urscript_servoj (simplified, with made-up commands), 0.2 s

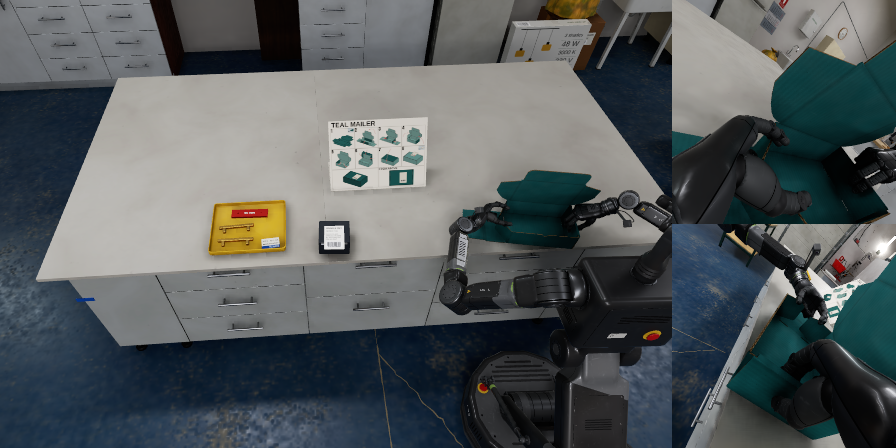R joints 60 45 -61 97 -80 59 134, 463 -104 51, 3 20 -98, 12 97 20, 8, tips 14 34 124, 22 58 123, 5 57 123, -10 44 57, -22 42 51. L joints 25 39 -22 88 114 -47 8, 513 151 76, -13 -96 -24, -99 14 -2, 67, tips 22 -7 125, 25 -87 126, 14 -92 125, -10 -41 65, -21 -40 58. Torso joints 273. Base. Camera -690 865 1466, 65 -2 -76, -3 -100 0
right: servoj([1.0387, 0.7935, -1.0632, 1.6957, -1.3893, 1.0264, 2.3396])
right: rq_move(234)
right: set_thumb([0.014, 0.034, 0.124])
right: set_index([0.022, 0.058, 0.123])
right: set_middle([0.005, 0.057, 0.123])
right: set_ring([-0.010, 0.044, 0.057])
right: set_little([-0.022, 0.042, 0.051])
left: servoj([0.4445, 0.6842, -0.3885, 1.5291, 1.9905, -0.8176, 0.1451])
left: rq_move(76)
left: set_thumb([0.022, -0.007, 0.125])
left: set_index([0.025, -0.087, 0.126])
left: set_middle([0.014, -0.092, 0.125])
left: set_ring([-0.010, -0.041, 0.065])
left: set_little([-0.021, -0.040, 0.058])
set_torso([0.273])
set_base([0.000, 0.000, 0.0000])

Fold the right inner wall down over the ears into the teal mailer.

right: servoj([1.0268, 0.7933, -1.0618, 1.6838, -1.3827, 1.0192, 2.3295])
right: rq_move(255)
right: set_thumb([0.017, 0.051, 0.118])
right: set_index([0.022, 0.053, 0.121])
right: set_middle([0.005, 0.052, 0.121])
right: set_ring([-0.010, 0.043, 0.057])
left: servoj([0.4397, 0.6810, -0.4050, 1.5104, 1.9809, -0.8248, 0.1548])
left: rq_move(75)
left: set_thumb([0.016, -0.006, 0.124])
left: set_index([0.024, -0.089, 0.126])
left: set_middle([0.006, -0.089, 0.126])
left: set_ring([-0.010, -0.041, 0.064])
set_base([0.000, 0.000, -0.0001])
